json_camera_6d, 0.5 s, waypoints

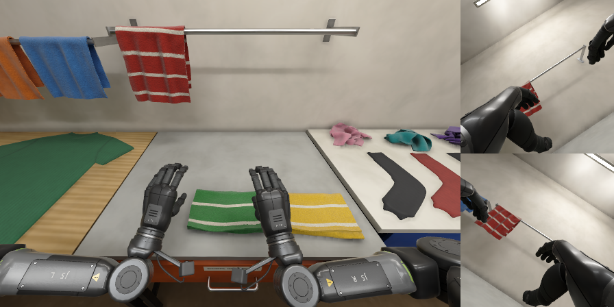R 67 91 463, -17 -32 93, -7 -94 -34, 74, tips 15 2 124, 21 91 125, 4 92 125, -13 92 122, -28 93 108. L -133 83 473, 18 -33 93, -8 94 34, 74, tips 15 -2 124, 21 -92 125, 4 -91 125, -13 -92 122, -28 -94 107. Base. Head 0 30. Camera 680, 0 -80 -60
{"right": {"position": [0.067, 0.091, 0.463], "rotation": [-0.983, 0.122, -0.136, -0.070, -0.939, -0.338], "gripper": 0.074, "thumb": [0.015, 0.002, 0.124], "index": [0.021, 0.091, 0.125], "middle": [0.004, 0.092, 0.125], "ring": [-0.013, 0.092, 0.122], "little": [-0.028, 0.093, 0.108]}, "left": {"position": [-0.133, 0.083, 0.473], "rotation": [0.980, 0.135, -0.144, -0.078, 0.936, 0.344], "gripper": 0.074, "thumb": [0.015, -0.002, 0.124], "index": [0.021, -0.092, 0.125], "middle": [0.004, -0.091, 0.125], "ring": [-0.013, -0.092, 0.122], "little": [-0.028, -0.094, 0.107]}, "base": [0.000, 0.000, 0.000], "head": [0.001, 0.520]}

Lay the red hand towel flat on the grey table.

{"right": {"position": [0.009, -0.102, 0.504], "rotation": [-0.981, 0.166, -0.100, -0.050, -0.715, -0.697], "gripper": 0.074, "thumb": [0.015, 0.002, 0.124], "index": [0.021, 0.092, 0.125], "middle": [0.004, 0.092, 0.125], "ring": [-0.013, 0.093, 0.122], "little": [-0.028, 0.093, 0.108]}, "left": {"position": [-0.170, -0.102, 0.506], "rotation": [0.977, 0.180, -0.114, -0.051, 0.716, 0.697], "gripper": 0.075, "thumb": [0.015, -0.002, 0.124], "index": [0.021, -0.092, 0.125], "middle": [0.004, -0.091, 0.125], "ring": [-0.012, -0.093, 0.122], "little": [-0.027, -0.094, 0.107]}, "base": [0.000, 0.000, 0.000], "head": [0.001, 0.520]}
